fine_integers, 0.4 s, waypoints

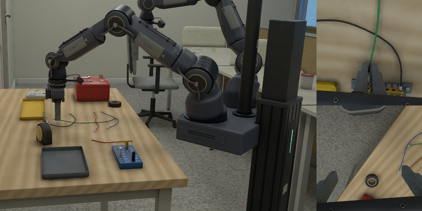R 445 24 1053, 0 0 -100, 0 100 0, 110. L 573 402 830, -1 0 -100, -77 64 0, 4. Camera -678 1530 1309, 55 -80 -24, -82 -58 5
44497,2424,105304,8,-31393,20,11000,57296,40208,82996,13308,-28404,-22,433

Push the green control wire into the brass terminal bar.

44498,2424,105296,9,-31403,5,11000,57835,40883,83080,13310,-28403,-19,0
